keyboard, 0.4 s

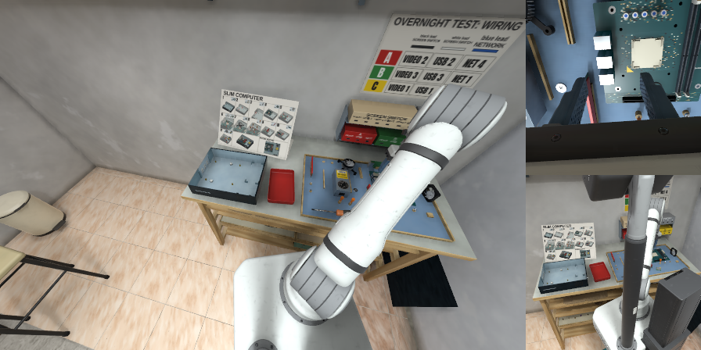R 552 575 511, -6 100 1, 98 6 -18, 56. Base. Camera 1536, 0 76 65, 100 0 0

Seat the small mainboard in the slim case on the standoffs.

> d38 f28 s5
